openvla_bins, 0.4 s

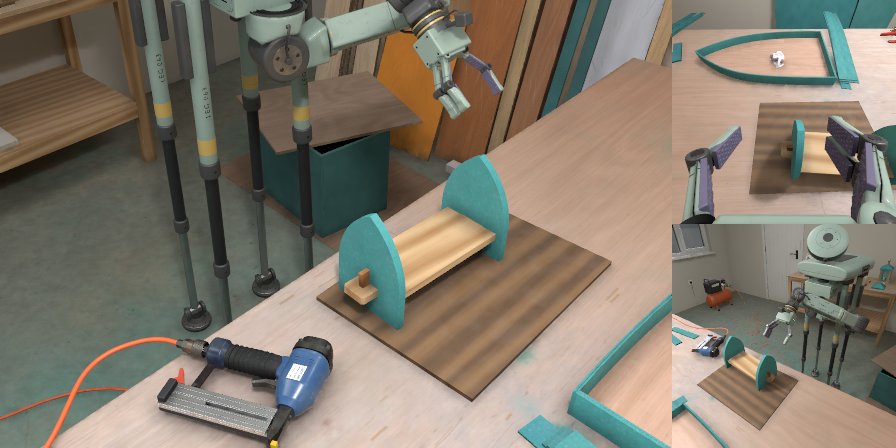R 258 -226 1299, 54 84 -6, -71 42 -57, 101. Base. Camera 884, 0 -80 -59

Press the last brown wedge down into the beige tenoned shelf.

done
